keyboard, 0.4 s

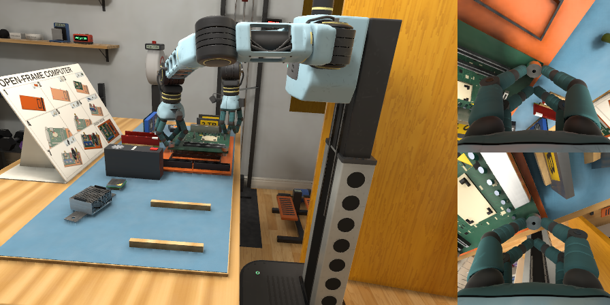R 32 341 1164, 8 100 -3, 44 0 90, 18, tips 19 -17 131, 19 17 131, -19 6 128, -19 -7 128. L -174 341 999, -4 100 7, -90 0 -44, 19, tips 19 18 130, 19 -17 131, -19 -7 127, -19 7 127. Base. Camera 396, 2 35 94, 100 -6 0

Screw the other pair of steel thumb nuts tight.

R> a3 s4 e18 z9 thumb 0 -10 2 index 0 15 3 middle 0 8 2 ring 0 -8 2 L> d6 w1 e18 z7 thumb 0 9 2 index 0 -13 3 middle 0 -7 1 ring 0 7 2
